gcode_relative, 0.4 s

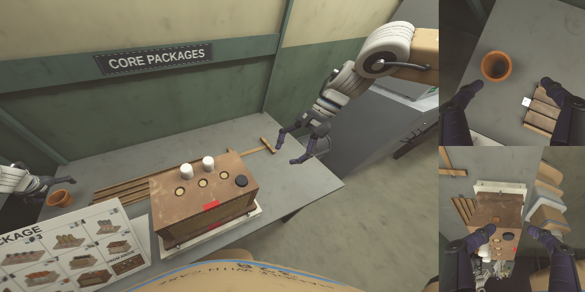R 379 -243 328, -15 40 -90, -94 -34 1, 49, tips 0 -33 146, 0 32 147. L 420 636 122, 32 29 -90, 67 -74 0, 92, tips 0 55 146, 0 -54 146. Base. Camera 97 -5 688, 67 -6 -74, -8 -100 0

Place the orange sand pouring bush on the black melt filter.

T1 G91 G1 X2.3 Y-7.0 Z2.5 A0.0 B0.0 C0.0 S50.2
T2 G91 G1 X-3.8 Y39.7 Z-21.6 A-0.3 B0.5 C4.2 S92.2
